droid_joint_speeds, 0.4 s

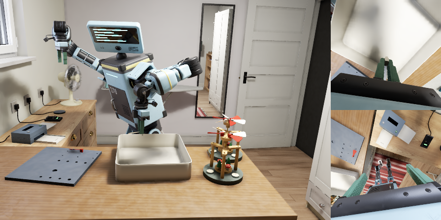R joints 138 28 -78 89 -60 114 -109, 412 -132 491, 0 0 -100, 0 -100 0, 110. L joints 66 124 -64 133 99 -68 5, 213 509 193, 1 0 -100, 14 99 0, 10. Torso joints 474. Base. Camera 870 1632 666, -56 -78 -27, -82 58 3

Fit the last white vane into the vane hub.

[0.01, 0.00, 0.00, 0.00, 0.00, 0.00, 0.00, 0.00, 0.22, 0.52, -0.35, -0.43, 0.32, -0.06, -0.68, 1.00, -0.002, 0.000, 0.000, 0.000]
